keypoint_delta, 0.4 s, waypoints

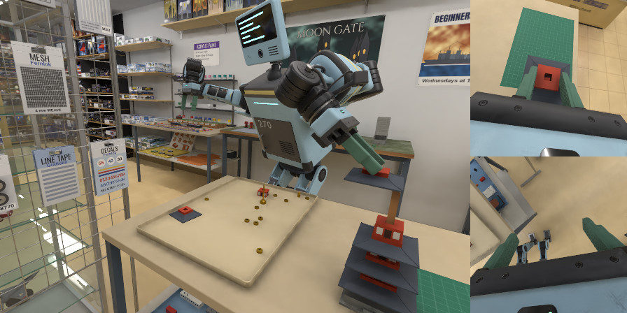R -237 71 1241, -14 98 -11, -59 1 81, 110. L 253 112 411, 62 65 -44, -58 0 -81, 39. Base. Camera 386, 1 25 97, 100 -3 0

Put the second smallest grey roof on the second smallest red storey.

R500500500 L530508480505499508493499492 B500500500
